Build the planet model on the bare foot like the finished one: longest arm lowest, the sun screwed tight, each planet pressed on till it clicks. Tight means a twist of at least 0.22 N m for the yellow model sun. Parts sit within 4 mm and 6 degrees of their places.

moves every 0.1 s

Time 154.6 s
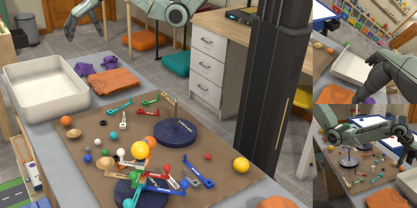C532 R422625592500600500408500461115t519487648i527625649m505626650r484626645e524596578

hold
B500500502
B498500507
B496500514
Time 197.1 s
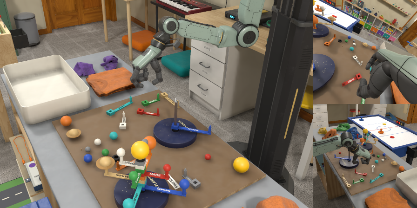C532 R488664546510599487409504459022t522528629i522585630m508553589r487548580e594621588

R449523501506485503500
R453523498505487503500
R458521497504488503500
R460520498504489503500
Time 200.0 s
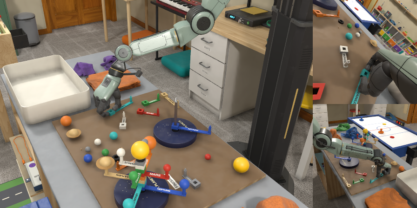C532 R451692540503600504433505426010t522536629i523577631m508553589r487548580e545603579

Rt501500498i501496497m500500496r500500496
Rt501503497i501493496
R499499500m500500496r500500496
R500493500t500508498i501491498m500500496r500500497
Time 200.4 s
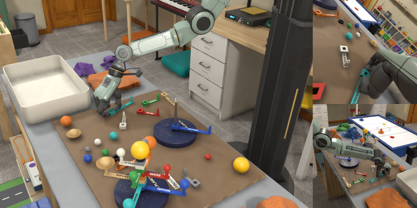C532 R451692540504600504433505426010t523535627i524576629m508553584r487549575e545603579

R500487500m500500496r500500497
R500485500t500508498i502490497m500500496r500501497
R500485500t501509497m500500496r500501497
R500490500
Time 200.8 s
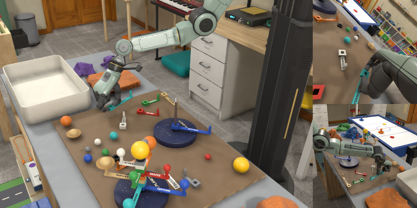C532 R451686540503600504433505426009t522536628i524575631m508553579r487549571e547605579

Ri502490495m500500497r500501497
hold
Rm500501498r500501498
R500499499
R501493499500504500500r500501499
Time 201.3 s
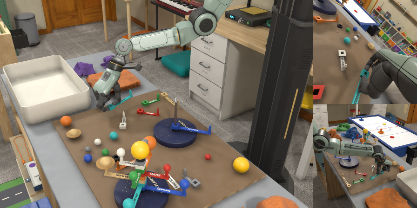C532 R451685540503600504433505426010t523536628i525575631m508554576r487551568e547605579

R502487497500510500500
R508485491500516500500
R512484485500520501500
R516487480500522501500
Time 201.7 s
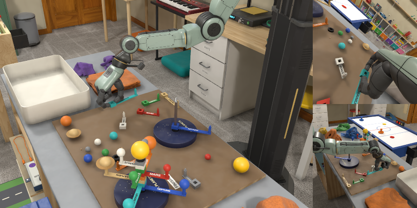C532 R454679536504600503418505443010t523536628i525575631m508554576r486551568e557610578

R518490477500521501500
R519493476501520501500
R519495476501521501500
R520497475500522500500
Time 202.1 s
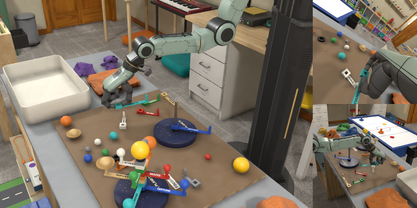C532 R463675526503600502404503473010t523536628i525575631m508554576r486551568e567614573

R520499474500522500500
R520501474501522500500
R520503474501522500500
R521505472500523501500
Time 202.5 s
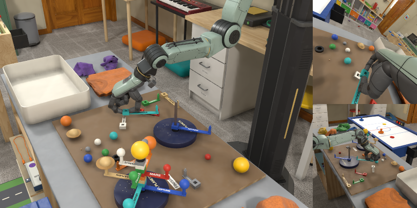C532 R472676514503600502400503507010t523536628i525575631m508554576r486551568e570613566

R522507472500524501500
R522509472501524500500
R520511473501524499500
R516516478501523499500
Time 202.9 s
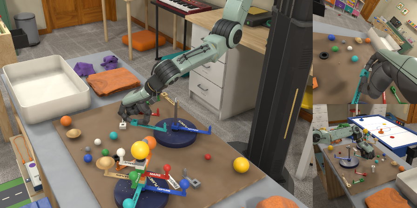C532 R480679503502600502408501538010t523536628i525575631m508554576r486551568e568608554

R508520488501518500500
R503523496500513500500
R502521499500508500500
R501517500500503500500
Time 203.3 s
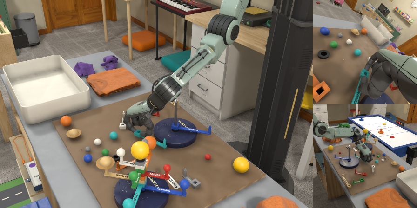C532 R484690499502600503421500561010t523536628i525575631m508554576r486551568e562600543

R500511501
hold
hold
Rt501508498i501490495
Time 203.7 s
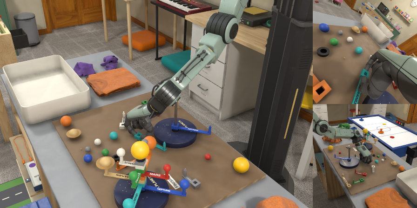C532 R484692499503600502421501562010t523536628i525575631m508554576r486551568e560599541

Rt500504499i500495498
Rt500500499i501500500
Rt500499500i500501500
Rt500499500
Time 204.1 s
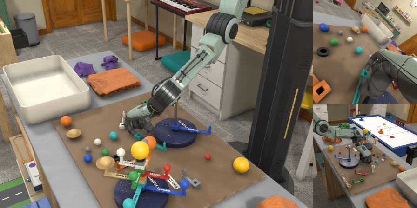C532 R484692499503600502421501562012t522535628i524577631m508554576r486551568e560599542

Rt500499500i500501500
Rt500498500i500501500
Rt500494500i500506499m500500501r500499501
Rt500490500i499509499m500499506r500498506
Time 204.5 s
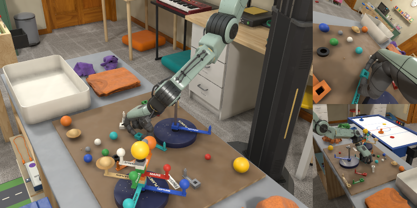C532 R484692499503600502421501562018t522530628i524581631m508554577r487551568e560599542

Rt500491500i499506499m500500507r500497508
Rt500494501i499502500m500500507r500498508
R500494499t500499501m500500507r500499506
R500483499t500502501m500499506
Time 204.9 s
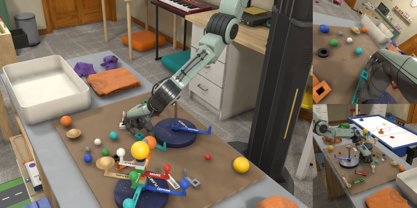C532 R484690498503600502421501561026t522523629i523585631m508553587r487548578e561600542

R500481501498495501500t500504500i499500500
R499487502497487502500
R498492503496481502500
R498496503495477503500t500501500r500500501
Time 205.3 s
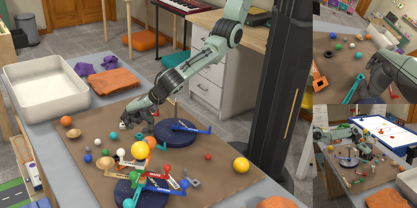C532 R483685499500600497410501543023t522527629i522585631m508552589r487548579e568608552

R498500504493474503500
R497501504492473502500
R497501503492473502500
R497501503493475501500
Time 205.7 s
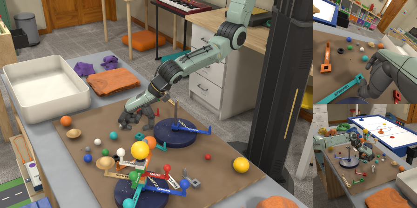C532 R482685500501599487400501503022t522527629i522585631m508552589r487548580e576615566

R496501503493477500500
R496501502493479500500
R496501502494480499500
R497501503495480499500
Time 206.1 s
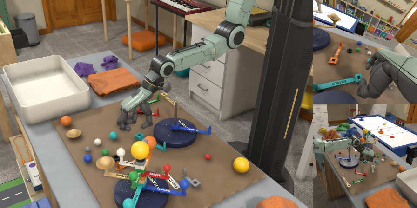C532 R481685500507598480405501470022t522527629i522585631m508552589r487548580e575616572

R496501503494481499500
R496501502494481498500
R496500502495480497500
R496501502495478497500
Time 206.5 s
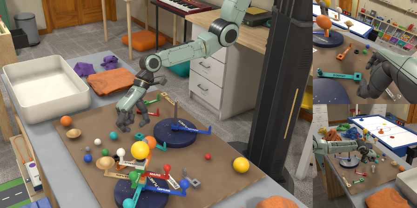C532 R480685501517595476418500442022t522527629i522585631m508552589r487548580e569614573

R495501501495477496500
R495500501496479496500
R496500501497484497500
R498500501498491498500
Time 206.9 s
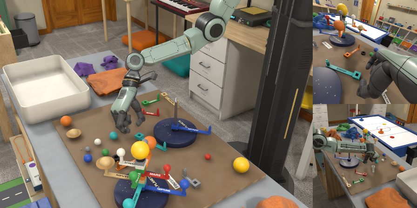C532 R478686502529593477438500422022t522527629i522585631m508552589r487548580e554608571

R500499500499496499500
hold
hold
hold
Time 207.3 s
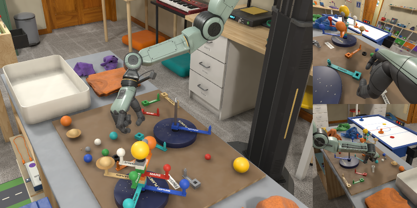C532 R479685502529593477439500421022t522527629i522585631m508552589r487548580e552607571

R504504497
R509508494
R512512492
R512514492
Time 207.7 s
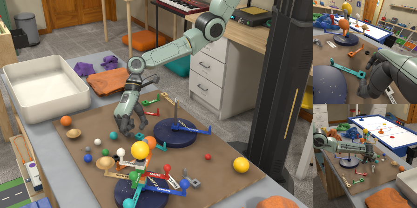C532 R482689499530593477439500421022t522527629i522585631m508552589r487548580e554607570

R508513494
R504510497
R501505499500499500500
hold
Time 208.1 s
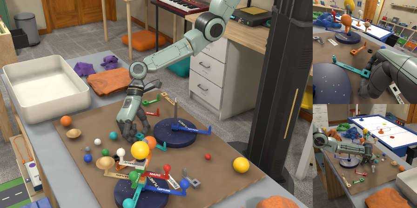C532 R484693498530593477440500420022t522527629i522585631m508552589r487548580e554607569

R500500500
hold
Rt500501500i500498500
Rt500505500i501495500
Rt500508500i501492500
Rt500510500i501495500
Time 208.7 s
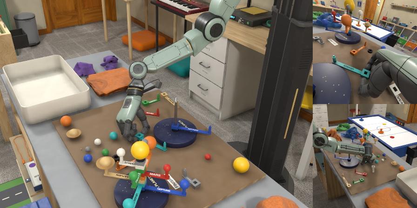C532 R484693498530593477440500420015t522532629i523580631m508552589r487548580e554607569

Rt500508500i501495500
Rt500501500i500498500
Rt500496498i500496498m500500499r500500499
Rt500499497i501493496m500500496r500500496
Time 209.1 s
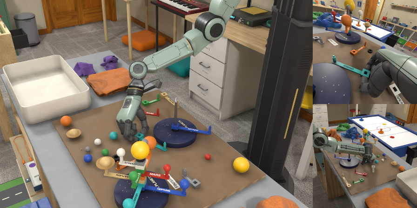C532 R484693498530593477440500420010t522536629i523578631m508552589r487548580e554607569

R500499500t500500498i501495498
R500493500t500503499m500500496r500500496
R500488500t500503500i500497500m500500496r500500497
R501485500m500500496r500500497
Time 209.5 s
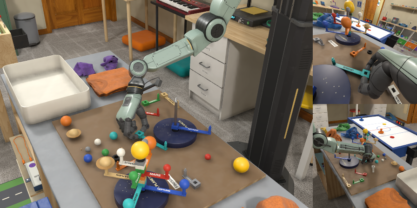C532 R484690498530593477440500420010t522535628i524576630m508553583r487548575e555608570

R500485500i501495499m500500496r500501497
R500490500m500500496r500501497
hold
Rm500501497r500501497
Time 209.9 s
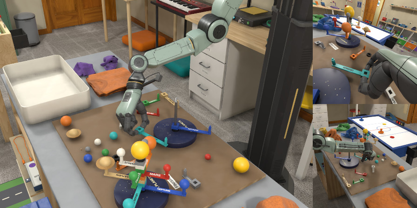C532 R484686498530593477440500420010t522535629i524575631m508553578r487549571e557609570

hold
R500498500500501500500
R500491500500505499500r500502499
R501482501500509499500
